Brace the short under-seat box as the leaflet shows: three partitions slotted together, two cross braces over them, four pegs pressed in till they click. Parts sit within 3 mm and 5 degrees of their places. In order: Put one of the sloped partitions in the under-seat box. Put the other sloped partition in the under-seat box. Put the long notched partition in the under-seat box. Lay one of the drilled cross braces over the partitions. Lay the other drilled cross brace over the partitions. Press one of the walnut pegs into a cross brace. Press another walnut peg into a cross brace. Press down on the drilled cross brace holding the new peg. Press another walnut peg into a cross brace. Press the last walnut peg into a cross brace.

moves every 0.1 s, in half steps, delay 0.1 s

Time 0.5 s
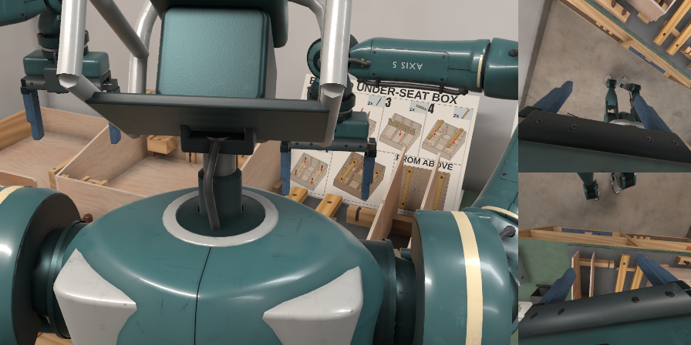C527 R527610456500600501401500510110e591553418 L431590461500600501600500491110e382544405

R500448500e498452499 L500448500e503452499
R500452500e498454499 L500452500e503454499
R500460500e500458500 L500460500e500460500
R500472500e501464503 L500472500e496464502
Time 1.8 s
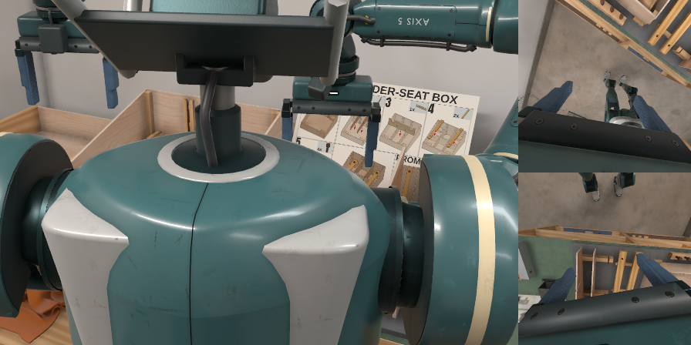C527 R527598456500600501401500511110e591541418 L432578461500600501600500490110e381532406

B503513476
B503517470
B504520464
B505522458
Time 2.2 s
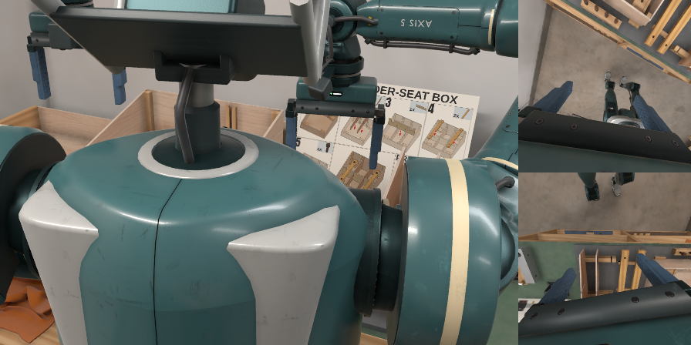C527 R529598454500600501402500519110e589541410 L434578468500600501598500481110e379532418

B505524452
B506527447
B507530444
B508533439
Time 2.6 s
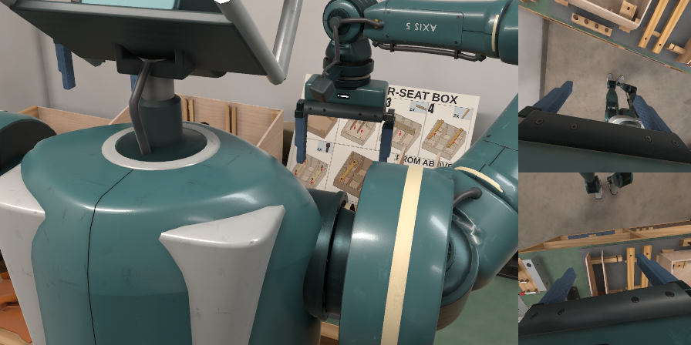C527 R532598452500600501406500534110e586541399 L441578479500600501594500467110e379532438

B508534435
B508536432
B509537428
B509539426
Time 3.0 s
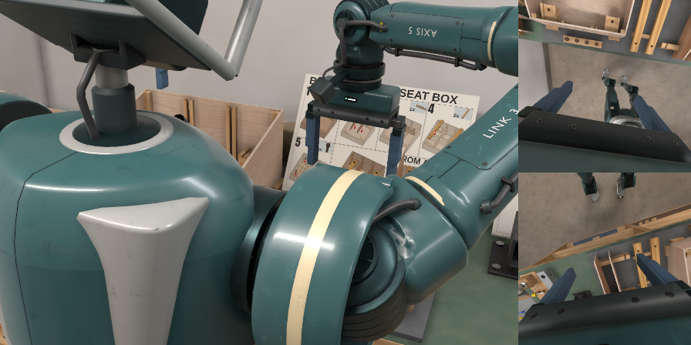C527 R535598448500600501413500550110e580541389 L450578491500600501587500451110e381532457

B510539425
B510540425
B510540424
B510540423
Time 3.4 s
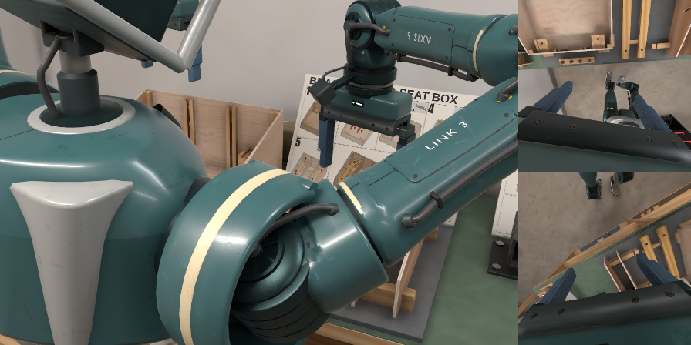C527 R538598443500600501426500567110e569541375 L464578503500600501575500433110e390532485

B510539424
B509539426
B509538428
B509537430
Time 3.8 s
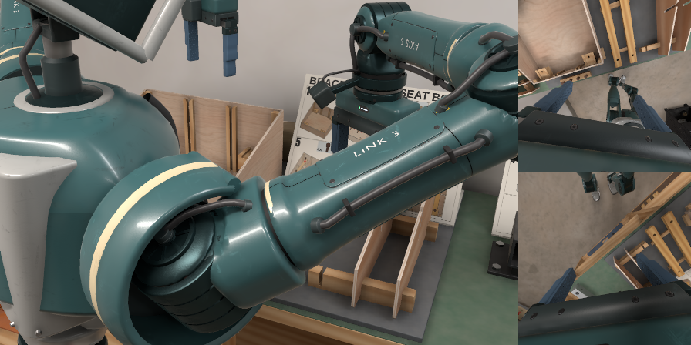C527 R540598436500600501445500583110e551541362 L483578513500600501556500417110e409532516

B508535434
B508533437
B507531440
B507529445
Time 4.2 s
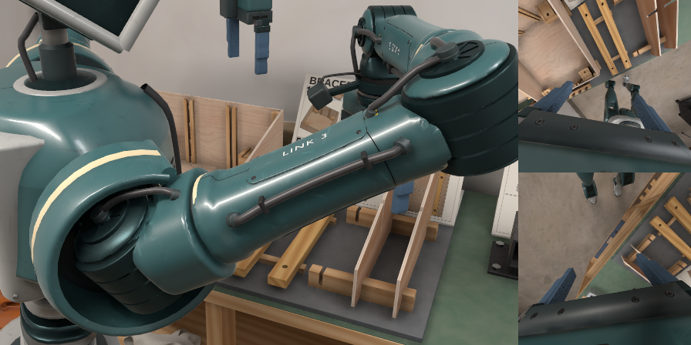C527 R540598431501600500461500592110e537541356 L499578517500600501539500408110e426532534

B506526450
B505523456
B504520461
B503517467
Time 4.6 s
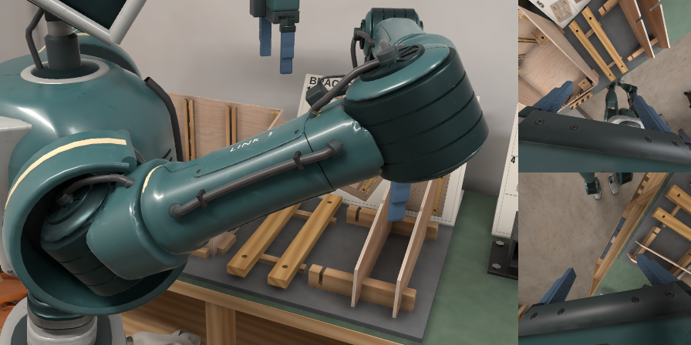C527 R540598427501600500474500597110e527541353 L510578518500600501527500404110e440532545

B503514473
B502511480
B501508486
hold
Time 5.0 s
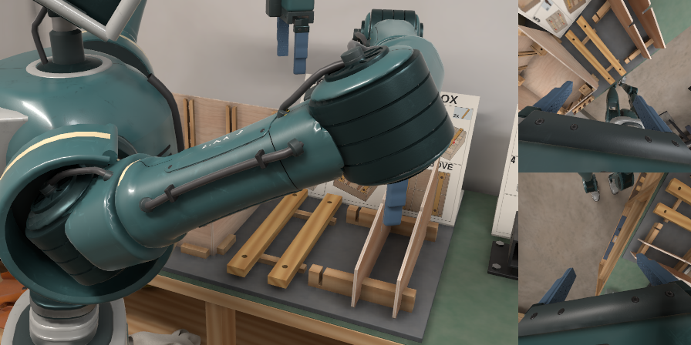C527 R539598426501600500480500598110e523541352 L515578518500600500521500402110e447532548

hold
hold
hold
hold
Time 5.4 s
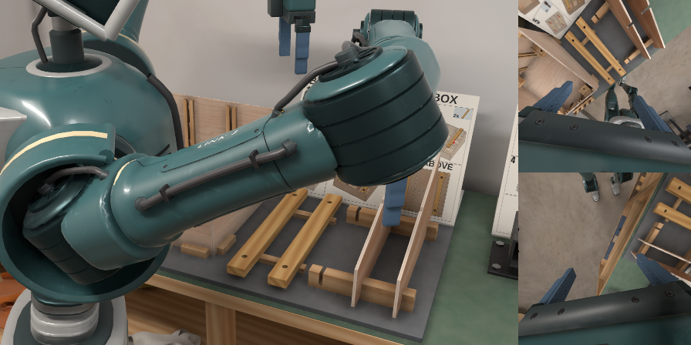C527 R539598425501600500480500598110e522541352 L516578518501600501520500402110e448532549

hold
hold
L500498504498498499500
L498496515499494497500
L498494527498488496500
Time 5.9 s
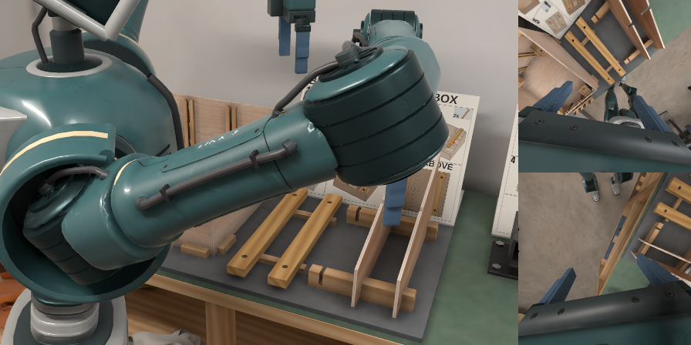C527 R539598425501600500480500598110e521541352 L516578519501600500522500402110e447533550

L497492536497484493500e474510512
L494492545495480492500e466512514
L489492552494476491500e459518517
L487494560490472489500e458526519
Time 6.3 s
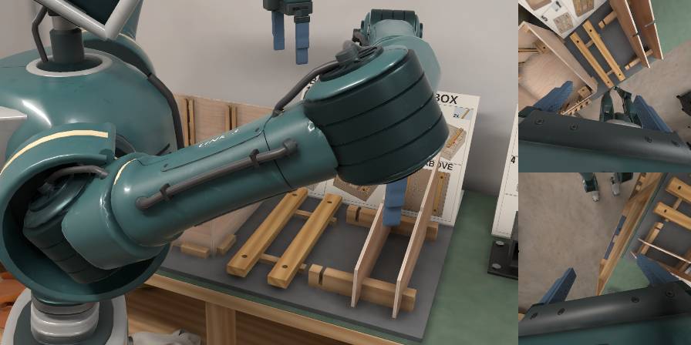C527 R539598425501600500480500598110e522541352 L514576528507600497536494407110e440536553

L486496566488470488500e454534521
L485500571486468489500e453542523
L482506571484466488500e455548524
L480516572481466489500e455556524
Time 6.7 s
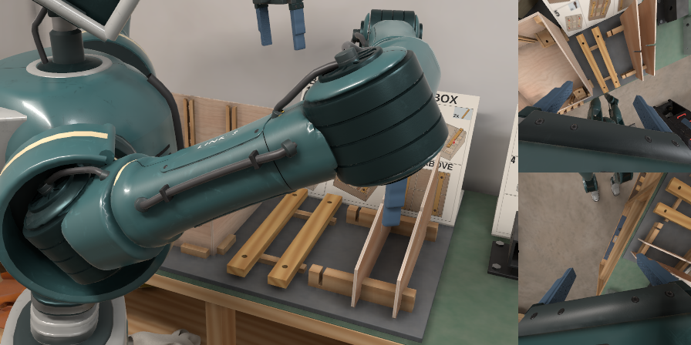C527 R539598425501600500480500598110e521541352 L511576542517598489555481419110e430544558

L482526569478466489500e459566524
L487536564476466493500e468572522
L492544556474468493500e478580521
L499554544471470494500e486588519
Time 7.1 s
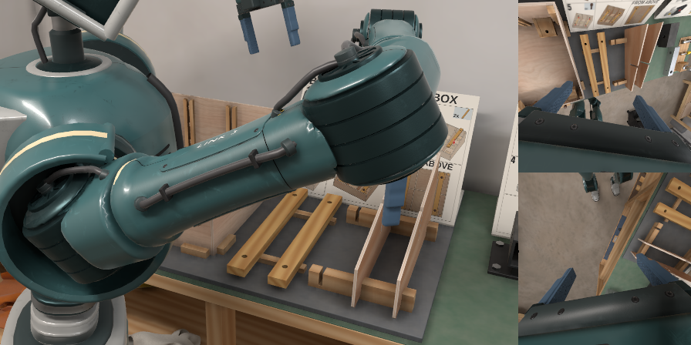C527 R539598425501600500480500598110e521541352 L508583556528593477571464439110e423560563

L510562530470474496500e500590516
L524568515469480497500
L535574500469484500500e530590511
L544578485471486506500e544586505
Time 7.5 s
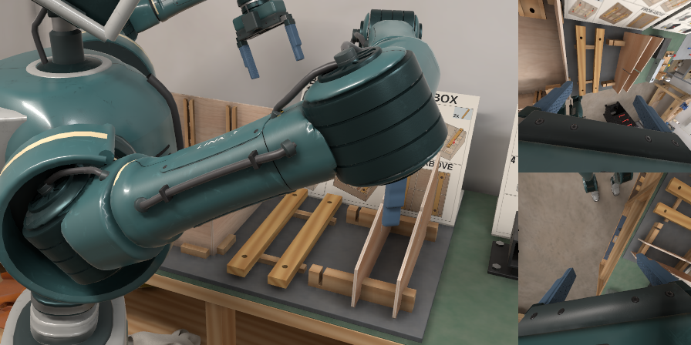C527 R539598425501600500480500598110e521541352 L511595560534586464577452459110e424574565

L553576471472490511500e554576500
L558574458477494514500e565558497
L562568449481498516500e567544494
L564562441487500518500e573532491
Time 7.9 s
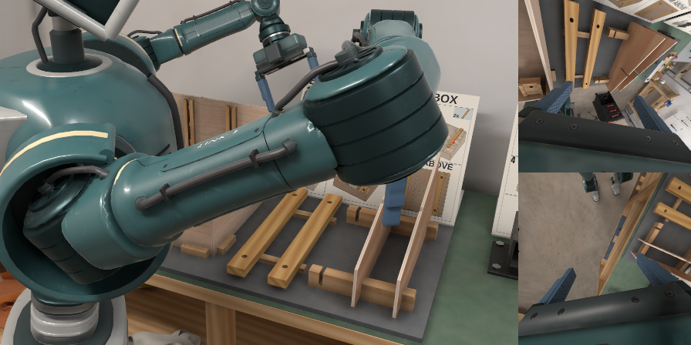C527 R539598425501600500480500598110e521541352 L522611554530581450584452473110e435590565

L565554432491502518500e578526487
L565546425497504517500e580516483
L563538423502506515500e582508480
L560530424507508516500e586492477
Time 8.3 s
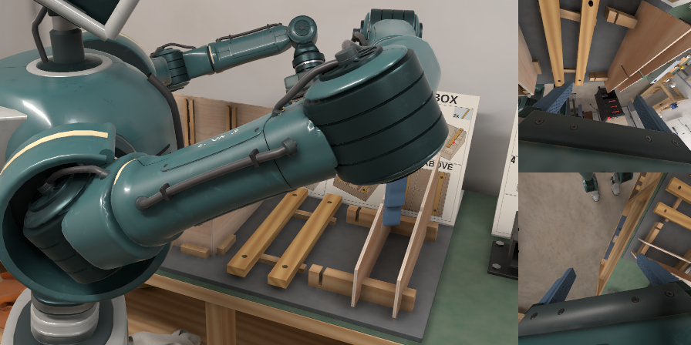C527 R539598425501600500480500598110e522541352 L538623537517582445589463473110e456596562

L555522428511508516500e583480475
L553514432518506513500e580474472
L548508440522506511500e573472469
L543504449524506510500e566464468
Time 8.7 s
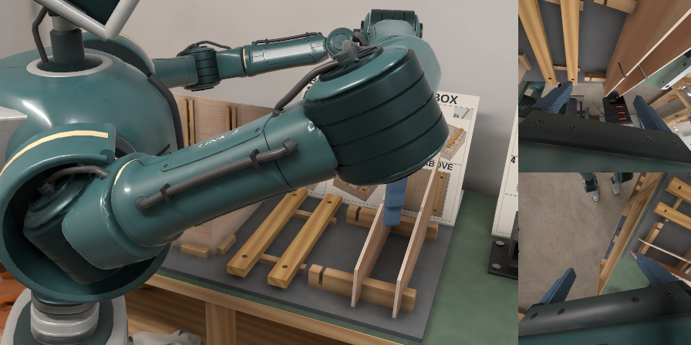C527 R539598425501600500480500598110e521541352 L548626524506588452591475466110e469593557

L539500458525504508500e562458467
L536494468527502505500e555454468
L533490476528502503500e548450468
Re499500502 L529486483529500502500e540448468
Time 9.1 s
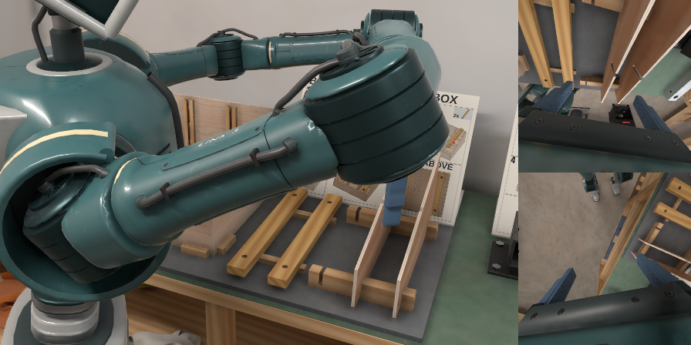C527 R539598425501600500480500598110e522541352 L556626516500595470591488460110e482585550

L527484491528500500500e532452470
L525480497526498499500e527458472
L523480500524498498500e524462472
L518480501521498496500e518464478
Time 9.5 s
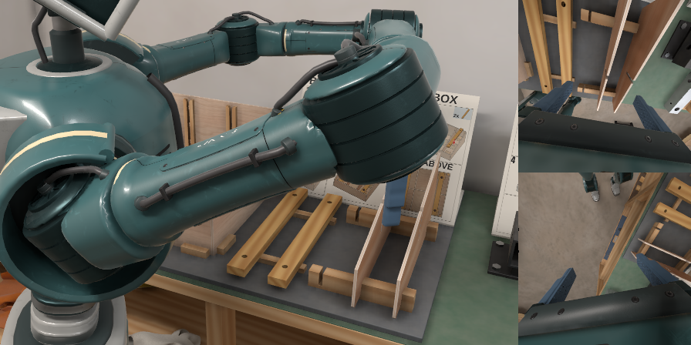C527 R539598425501600500480500598110e521541352 L562622514499600491591497459110e491573542

L517482503518498497500e509466482
L513484506515498498500e510472483
L510488503513498498500e508482486
L507490504508498498500e505486491
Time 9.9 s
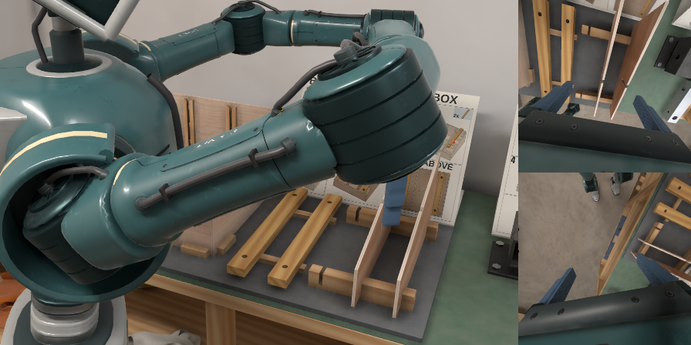C527 R539598425501600500480500598110e521541352 L565619515501600502592500460110e493568539

hold
L502498501501500498500
L500500500
hold
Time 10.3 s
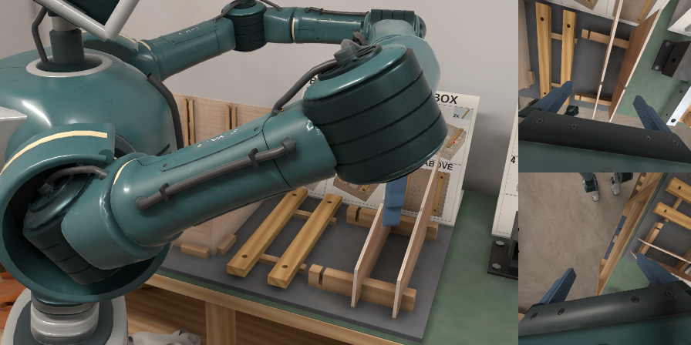C527 R539598425501600500480500598110e521541352 L565618515502600505592500461110e494566538

hold
L499516502500500500460
L497534505501500498460
L497556505501498498460
L499570502500500500460
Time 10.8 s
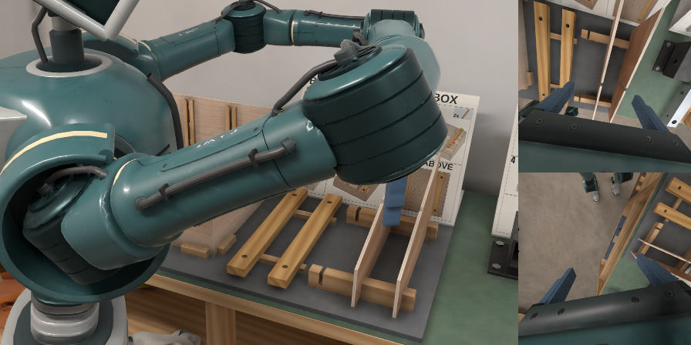C527 R539598425501600500480500598110e521541352 L565621516503600505592499461100e493567539

L500578500500500500460
L500578500500500500460
L500570500498500499463e503524499
L500560500e504518498
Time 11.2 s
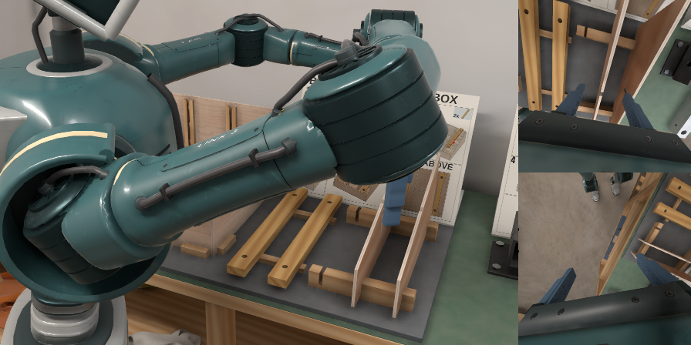C527 R539598425501600500480500598110e521541352 L565636516503600505592500461064e494575540

L500552500500500500500e504524498
L498552499e505526496
L500548500
L500542500
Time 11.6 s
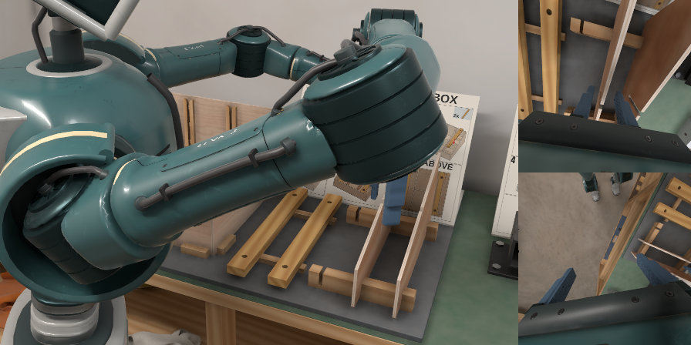C527 R539598425501600500480500598110e521541352 L565648516503600505592499461036e495579539

L501524498
hold
L500500500
hold
hold
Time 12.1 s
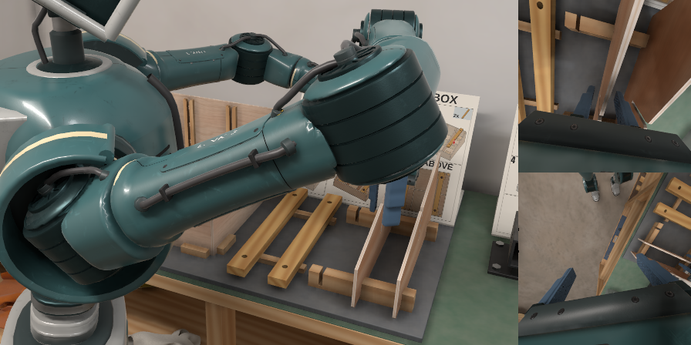C527 R539598425501600500480500598110e521541352 L565654516503600505592499461036e495582538

L500500500500500500464
hold
hold
hold
hold
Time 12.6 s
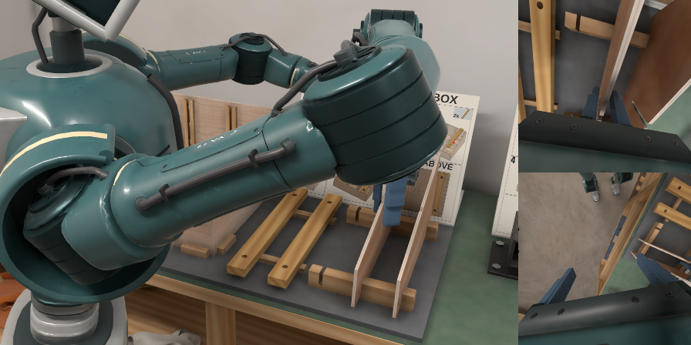C527 R539598425501600500480500598110e521541352 L565654516503600505592499461011e495582538

hold
hold
hold
L502490501
L502474501
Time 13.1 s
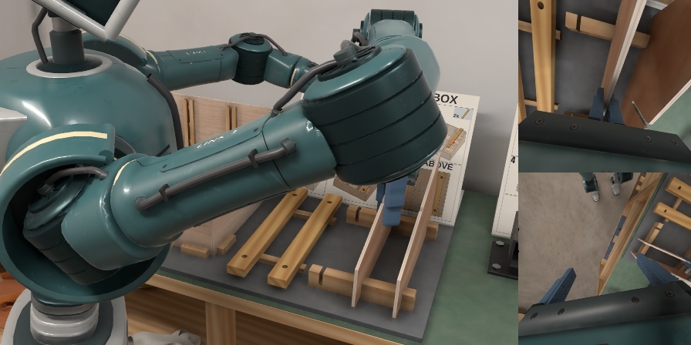C527 R539598425501600500480500598110e521541352 L565654516502600505592500461006e495582538

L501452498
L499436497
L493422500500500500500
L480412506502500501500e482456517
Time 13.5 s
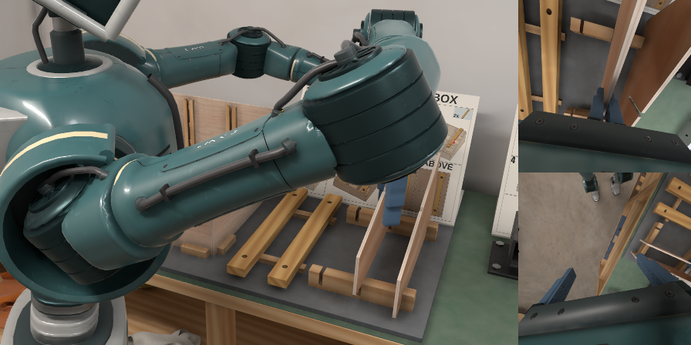C527 R539598425501600500480500598110e521541352 L565646516502600505592500461006e494579539

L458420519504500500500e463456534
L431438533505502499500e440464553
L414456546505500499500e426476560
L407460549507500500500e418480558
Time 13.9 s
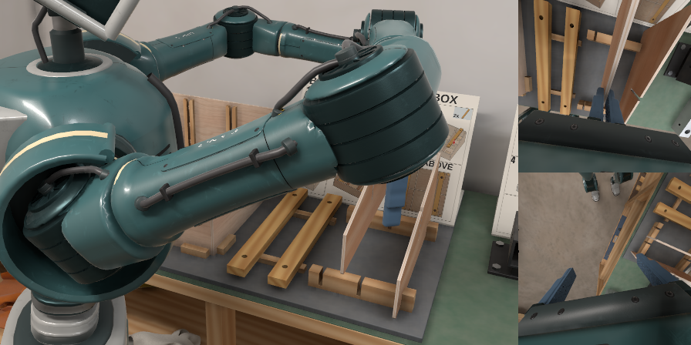C527 R539598425501600500480500598110e521541352 L554628520504600508592500460000e482569550

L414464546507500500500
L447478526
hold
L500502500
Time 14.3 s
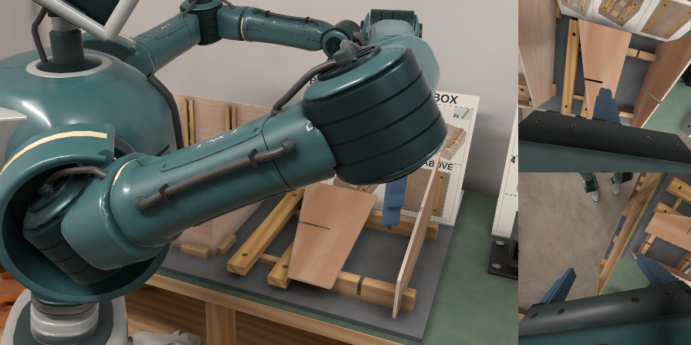C527 R539598425501600500480500598110e521541352 L540622528505599512592500460000e471567556

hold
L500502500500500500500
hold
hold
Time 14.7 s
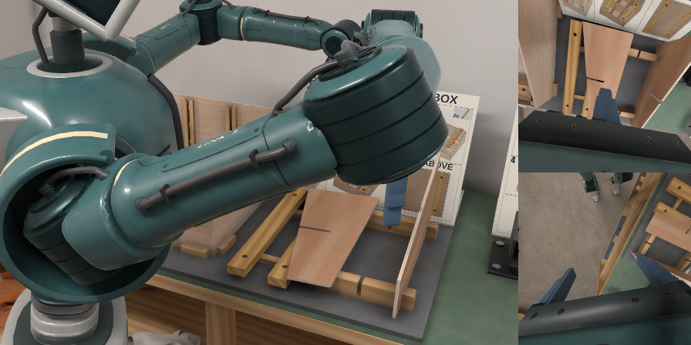C527 R539598425501600500480500598110e521541352 L540622528504599512592501460000e472568556

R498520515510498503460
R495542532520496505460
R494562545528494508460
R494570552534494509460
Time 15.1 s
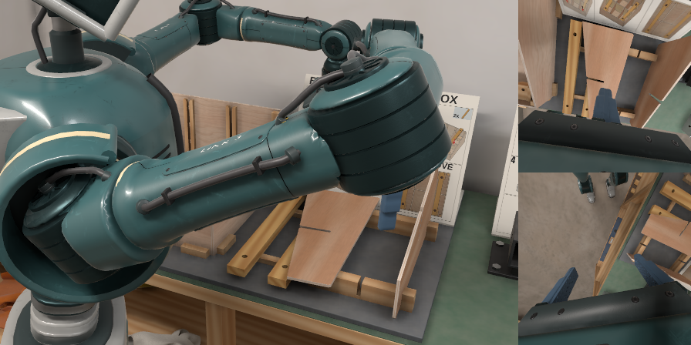C527 R538602428499600507479493598098e523544352 L540623528504599512592501460000e472568556

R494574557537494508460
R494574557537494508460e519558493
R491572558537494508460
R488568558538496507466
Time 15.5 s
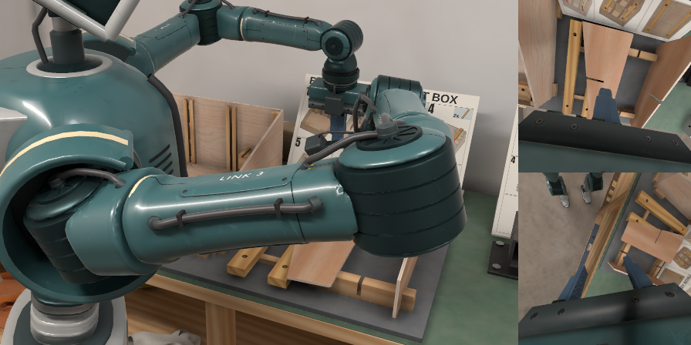C527 R537618440492595531476468592062e528557350 L540623528504599512592501460000e472568556

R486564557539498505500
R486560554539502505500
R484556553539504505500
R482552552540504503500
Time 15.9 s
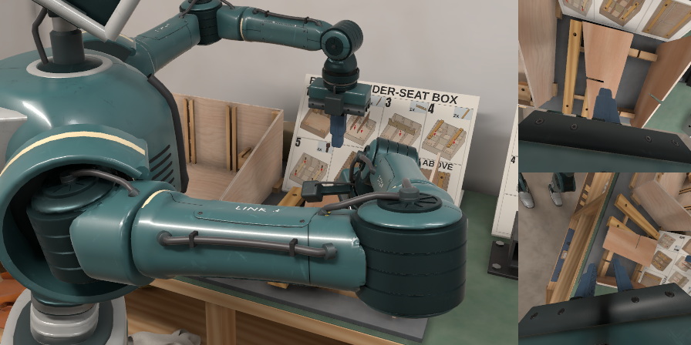C527 R534633453487580558477441577028e531575349 L540623528504599512592501460000e472568556

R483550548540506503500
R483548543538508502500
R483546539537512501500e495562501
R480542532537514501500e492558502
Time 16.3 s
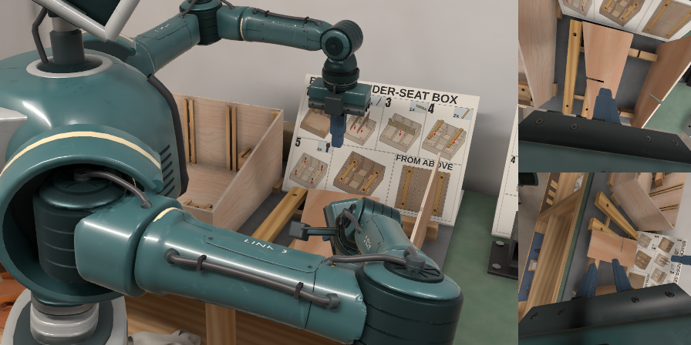C527 R531643463488561578481421559028e530589349 L540623528504599512592501460000e472568556

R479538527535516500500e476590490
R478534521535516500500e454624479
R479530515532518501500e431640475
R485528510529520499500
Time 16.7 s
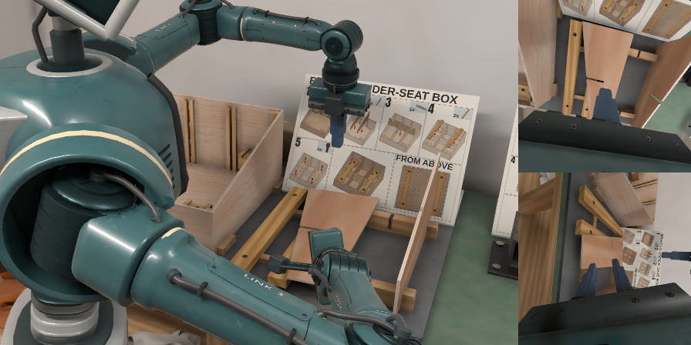C527 R527650468496542591486410541028e525605347 L540623528504599512592501460000e472568556

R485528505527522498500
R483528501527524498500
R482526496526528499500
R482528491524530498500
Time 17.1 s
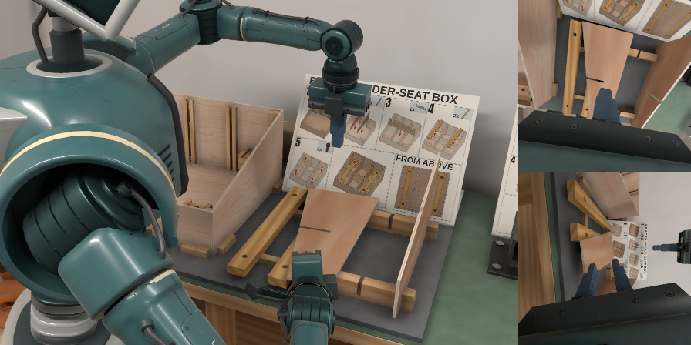C527 R523657470513521597491403522028e498637343 L540623528504599512592501460000e472568556

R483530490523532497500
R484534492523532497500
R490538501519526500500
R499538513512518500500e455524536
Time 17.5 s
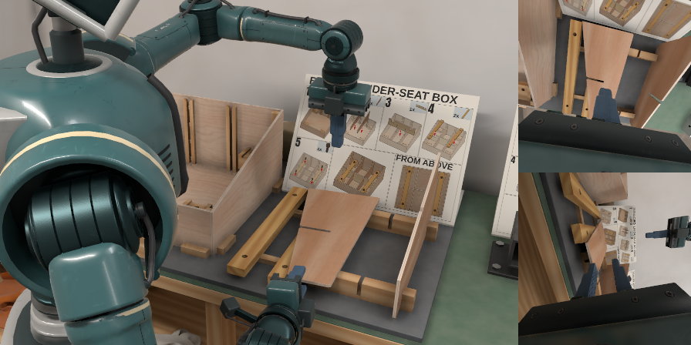C527 R520662468532506595493401509028e477648346 L540623528504599512592501460000e472568556

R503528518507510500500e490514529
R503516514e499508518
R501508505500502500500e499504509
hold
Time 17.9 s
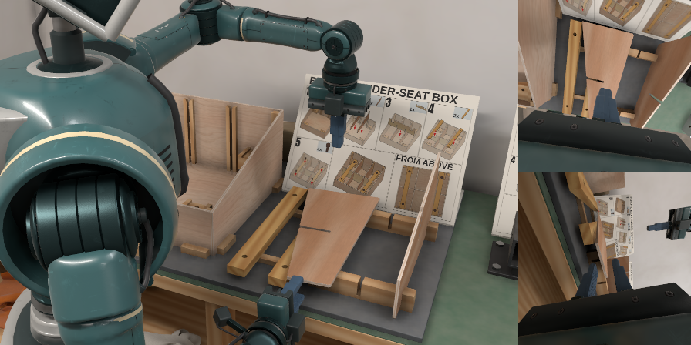C527 R520669471540500592493400503028e472652352 L540623528504599512592501460000e472568556

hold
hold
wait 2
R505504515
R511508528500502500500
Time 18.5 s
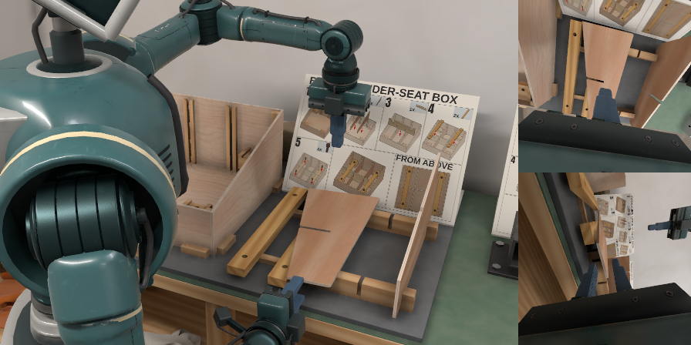C527 R520669471540500592493400504028e472652352 L540623528504599512592501460000e472568556

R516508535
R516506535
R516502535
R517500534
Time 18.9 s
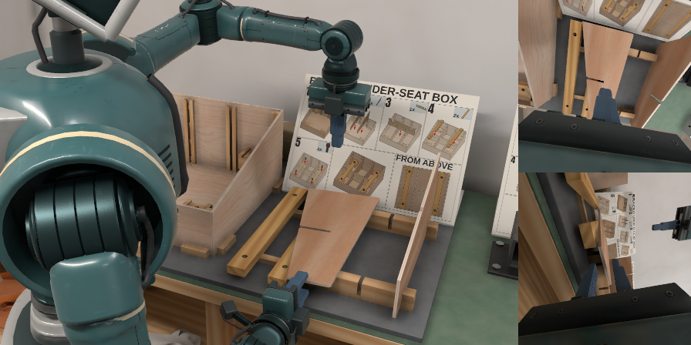C527 R523670477541500591493400503028e473654359 L540623528504599512592501460000e472568556

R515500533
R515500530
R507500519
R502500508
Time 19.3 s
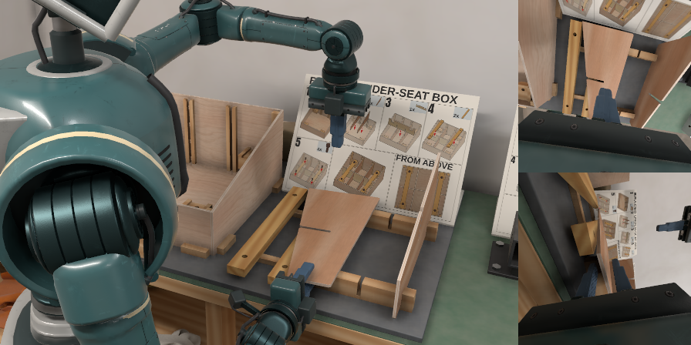C527 R527670485541500591493400503028e477654367 L540623528504599512592501460000e472568556

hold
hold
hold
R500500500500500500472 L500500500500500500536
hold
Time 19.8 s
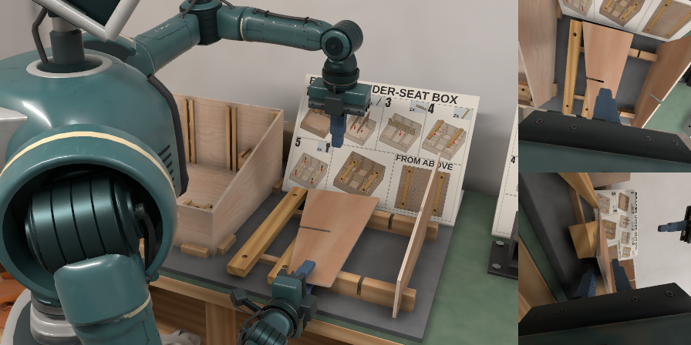C527 R527670485541500591493400504025e477654367 L540623528504599512592501460000e472568556

hold
hold
hold
hold
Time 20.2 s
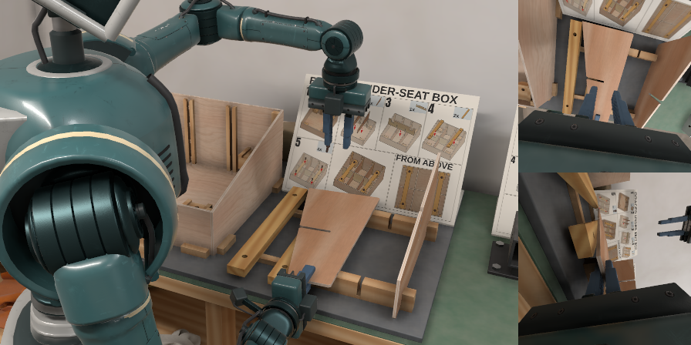C527 R527670485541500591493400503006e477654367 L540623528504599512592501460036e472568556

hold
hold
R501498498503500507500
R501492498509500520500
R503484499514500532500
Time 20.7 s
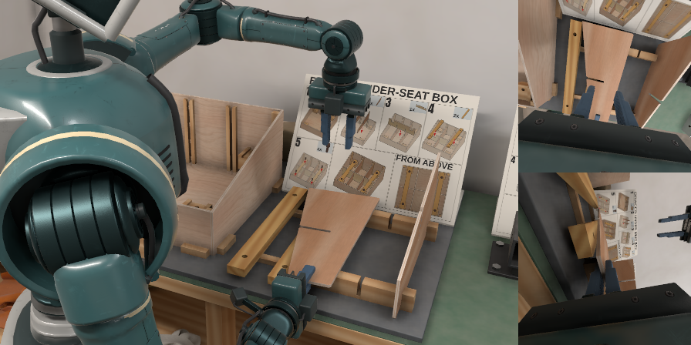C527 R527670485541500591495400503006e477654367 L540623528504599512592501460036e472568556

R503480499517500534500
R503482499517500534500
R504484498517500534500
R504482498517500534500
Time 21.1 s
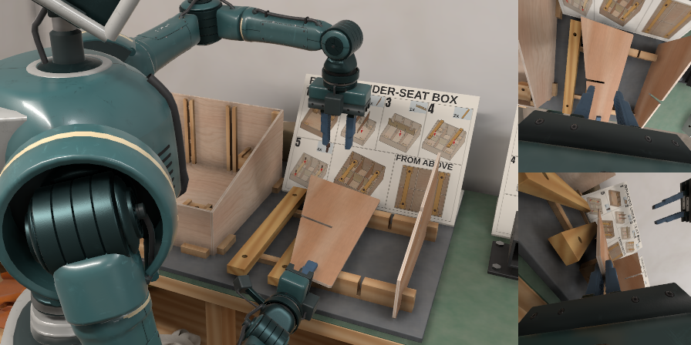C527 R527667485541501591521403492006e477654366 L540623528504599512592501460036e472568556

R505484499517500534500
R507484497517500534500
R509484496517500534500
R509486496517500534500
